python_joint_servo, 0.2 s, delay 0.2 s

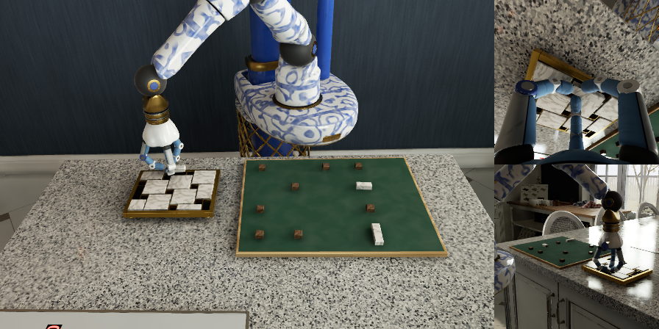R joints 48 41 -29 95 24 51 -154, 247 -463 38, 1 0 -100, 38 92 0, 16, tips 0 -15 132, 15 8 133, -15 7 132. Torso joints 523. Base. Camera 1227 -547 694, -79 25 -56, 33 94 -5
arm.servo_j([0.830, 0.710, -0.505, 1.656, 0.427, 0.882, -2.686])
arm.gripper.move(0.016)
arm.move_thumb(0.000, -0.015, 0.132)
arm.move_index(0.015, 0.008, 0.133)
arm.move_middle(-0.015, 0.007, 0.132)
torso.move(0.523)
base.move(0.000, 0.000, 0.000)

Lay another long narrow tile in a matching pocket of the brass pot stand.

arm.servo_j([0.832, 0.723, -0.502, 1.659, 0.437, 0.867, -2.671])
arm.gripper.move(0.001)
arm.move_thumb(0.000, -0.012, 0.129)
arm.move_index(0.007, 0.004, 0.128)
arm.move_middle(-0.007, 0.004, 0.127)
